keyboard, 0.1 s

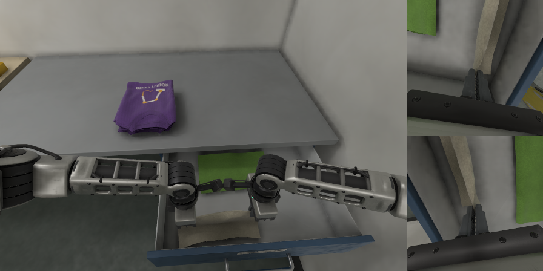R 146 578 213, 0 100 -3, -8 3 100, 4. L -43 578 198, 2 100 -2, 8 -3 -100, 4. Base. Head 0 49. Camera 1333, 0 75 66, 100 0 0

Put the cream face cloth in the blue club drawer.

R> x4 L> x4
